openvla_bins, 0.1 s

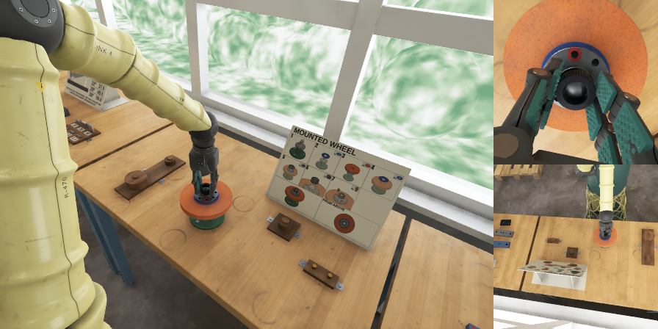R -137 73 893, -6 79 62, -99 -14 8, 37. Base. Camera 760, 5 -79 -61

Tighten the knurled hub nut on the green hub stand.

128 128 128 128 128 128 118 128 128 128
